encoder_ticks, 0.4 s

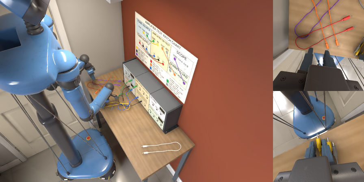R joints -37 0 88 18 -101 -126, 278 18 32, -37 11 -92, 27 96 0, 20. L joints 12 -22 132 2 -102 -12, 315 258 151, 14 0 -99, -1 -100 0, 30. Torso joints 827. Base. Camera 19 -981 1318, 35 57 -74, 85 -52 0
1629,2044,3049,2256,895,613,20,2182,1795,3546,2068,890,1912,30,827,0,0,2048

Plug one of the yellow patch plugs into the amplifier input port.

1630,2047,3019,2256,923,610,20,2182,1795,3546,2068,890,1912,30,827,0,0,2048
